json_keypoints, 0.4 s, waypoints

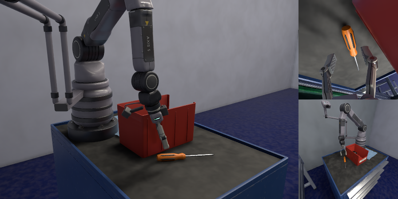R 281 -246 79, 28 12 -95, -17 98 8, 48. Camera 256 -968 404, -2 97 -26, 100 2 -1
{"arm": {"points": [248.3, -261.1, 193.0, 287.2, -279.6, 76.0, 275.4, -213.0, 81.2]}}

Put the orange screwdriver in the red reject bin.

{"arm": {"points": [259.2, -251.9, 150.7, 298.0, -270.7, 33.7, 286.5, -204.1, 38.9]}}
